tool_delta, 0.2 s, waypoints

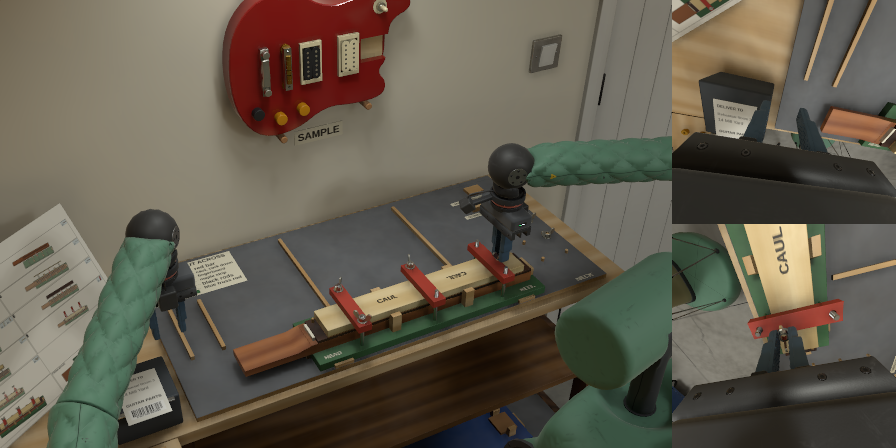R 329 1033 1371, 1 100 0, -44 0 90, 13. L -315 1017 1131, 0 100 0, 90 0 43, 38. Base. Camera 1150, -1 57 82, 100 1 0

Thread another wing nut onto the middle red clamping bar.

R559489489500501500487 L500500500500500500500
